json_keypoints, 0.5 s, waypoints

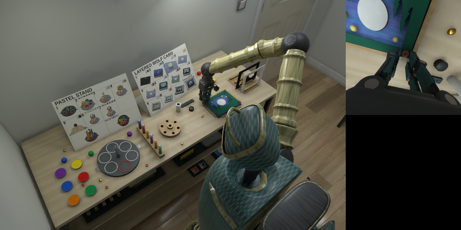R 675 -409 36, -1 1 -100, 5 100 1, 23. Base. Camera -134 490 1257, 51 -41 -76, -62 -79 0
{"arm": {"points": [675.6, -409.5, 155.6, 673.8, -430.2, 35.5, 675.9, -387.2, 35.8]}, "base": [0.0, 0.0, 0.000]}

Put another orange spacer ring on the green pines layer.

{"arm": {"points": [671.4, -392.9, 189.7, 669.7, -417.0, 69.5, 671.7, -367.1, 69.9]}}
